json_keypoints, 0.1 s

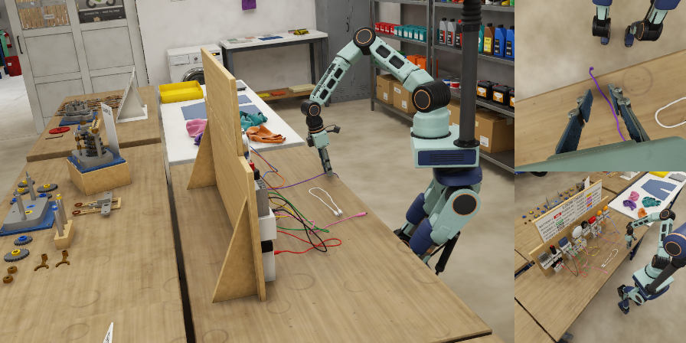R 440 -92 33, -19 -7 -98, -35 94 0, 37. Base. Camera 230 2095 855, 22 -91 -34, -98 -20 -10
{"arm": {"points": [463.7, -83.3, 150.4, 450.5, -118.7, 32.9, 430.4, -64.9, 33.0]}, "base": [0.0, 0.0, 0.000]}

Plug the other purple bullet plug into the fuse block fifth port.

{"arm": {"points": [463.6, -83.3, 151.0, 443.9, -101.4, 33.5, 436.8, -82.2, 33.6]}}
